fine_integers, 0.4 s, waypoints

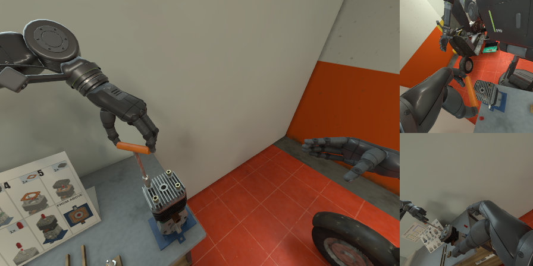R 279 -353 371, 1 98 -17, 100 -2 -6, 96, tips 15 -12 123, 21 106 124, 4 106 125, -13 107 122, -28 104 102. L 370 101 399, -4 0 -100, 30 95 -1, 69, tips 15 -5 124, 24 -98 124, 6 -80 124, -10 -43 56, -22 -42 51. Base. Camera 76 -15 638, 79 -12 -61, -15 -99 0
27928,-35309,37060,-13743,-12828,-10816,9600,1498,-1208,12305,2110,10566,12423,400,10634,12532,-1255,10694,12156,-2815,10437,10222,37020,10071,39921,-4740,-30629,78,6878,1495,-479,12418,2418,-9757,12446,606,-7959,12436,-970,-4326,5587,-2189,-4218,5068,0,0,0

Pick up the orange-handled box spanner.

27932,-35310,37052,-13674,-12894,-10766,9600,1492,-1200,12307,2113,10562,12425,393,10631,12533,-1256,10666,12164,-2816,10434,10224,37020,10071,39721,-4873,-30606,58,5235,1797,-3103,12220,2224,-7449,12552,606,-7659,12436,-1004,-4199,5641,-2156,-4211,5146,62,-23,-7
